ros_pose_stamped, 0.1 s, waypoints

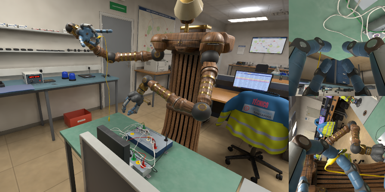R 666 -296 712, -21 95 -22, -39 -29 -87, 4, tips 0 -11 162, 121 0 175, 0 12 162, -123 0 175. L 532 -143 197, 32 -39 -86, 9 92 -38, 37, tips 0 28 179, 28 0 179, 0 -29 179, -29 0 179. Base. Camera 1219 665 661, -70 -65 -30, -69 72 5
right_pose: {position: {x: 0.6656, y: -0.2963, z: 0.7124}, orientation: {x: -0.775, y: 0.096, z: 0.208, w: 0.589}}
right_gripper: {position: 0.0041}
right_thumb: {thumb_x: 0.0000, thumb_y: -0.0115, thumb_z: 0.1616}
right_index: {index_x: 0.1209, index_y: 0.0002, index_z: 0.1755}
right_middle: {middle_x: 0.0001, middle_y: 0.0123, middle_z: 0.1618}
right_ring: {ring_x: -0.1233, ring_y: -0.0002, ring_z: 0.1745}
left_pose: {position: {x: 0.5318, y: -0.1427, z: 0.1967}, orientation: {x: 0.010, y: 0.965, z: -0.200, w: 0.169}}
left_gripper: {position: 0.0374}
left_thumb: {thumb_x: 0.0000, thumb_y: 0.0283, thumb_z: 0.1789}
left_index: {index_x: 0.0284, index_y: -0.0001, index_z: 0.1788}
left_middle: {middle_x: 0.0004, middle_y: -0.0287, middle_z: 0.1789}
left_ring: {ring_x: -0.0287, ring_y: 0.0003, ring_z: 0.1789}
base: {forward: 0.0000, left: 0.0000, turn_left: 0.000}

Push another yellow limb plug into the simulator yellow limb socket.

right_pose: {position: {x: 0.6662, y: -0.2953, z: 0.7679}, orientation: {x: -0.776, y: 0.101, z: 0.205, w: 0.587}}
right_gripper: {position: 0.0000}
right_thumb: {thumb_x: -0.0010, thumb_y: 0.0016, thumb_z: 0.1505}
right_index: {index_x: 0.1208, index_y: 0.0002, index_z: 0.1755}
right_middle: {middle_x: 0.0038, middle_y: -0.0078, middle_z: 0.1447}
right_ring: {ring_x: -0.1295, ring_y: -0.0003, ring_z: 0.1706}
left_pose: {position: {x: 0.5284, y: -0.1599, z: 0.1841}, orientation: {x: 0.086, y: 0.948, z: -0.235, w: 0.199}}
left_gripper: {position: 0.0376}
left_thumb: {thumb_x: 0.0000, thumb_y: 0.0286, thumb_z: 0.1790}
left_index: {index_x: 0.0287, index_y: -0.0001, index_z: 0.1794}
left_middle: {middle_x: 0.0004, middle_y: -0.0290, middle_z: 0.1790}
left_ring: {ring_x: -0.0291, ring_y: 0.0003, ring_z: 0.1790}
base: {forward: -0.0002, left: -0.0003, turn_left: 0.000}
